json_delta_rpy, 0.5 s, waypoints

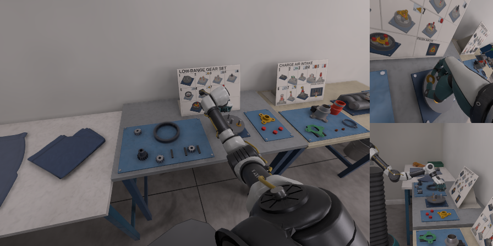R 512 -583 73, 0 0 -100, 40 -92 0, 12, tips 18 27 107, 18 65 108, 6 44 65, -10 42 57, -22 41 52. Base. Head -33 43. Camera 66 -51 640, 60 -39 -69, -54 -84 0

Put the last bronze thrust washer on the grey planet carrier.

{"arm": {"position": {"x": -26.1, "y": -60.3, "z": 5.7}, "rotation": {"roll": -0.2, "pitch": -0.1, "yaw": 0.0}, "grip": 0.00, "thumb": {"thumb_x": 0.3, "thumb_y": 2.3, "thumb_z": -1.7}, "index": {"index_x": 0.7, "index_y": -5.0, "index_z": -2.0}, "middle": {"middle_x": 0.0, "middle_y": 0.0, "middle_z": -0.1}, "ring": {"ring_x": -0.4, "ring_y": -0.6, "ring_z": 0.4}, "little": {"little_x": 0.3, "little_y": 0.0, "little_z": 0.0}}, "base": {"forward": 0.0, "left": 0.3, "turn_left": 0.0}}
